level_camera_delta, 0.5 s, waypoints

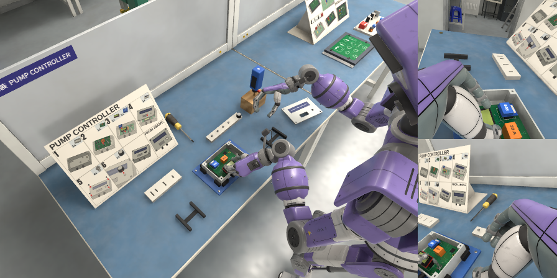R 207 844 764, -35 71 -61, -87 0 50, 40, tips 15 19 124, 21 74 125, 4 74 125, -12 75 122. L 69 937 578, -52 71 48, 69 2 72, 17, tips 15 -24 125, 15 -68 126, 6 -44 74, -10 -40 66. Base. Camera 1006, -1 80 60, 100 2 0

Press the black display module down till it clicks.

R500500500500500500501t500500500i500500500m500500500r500500500 L500500500500500500483t501479495i503521495m500500498r500500498 B500500500
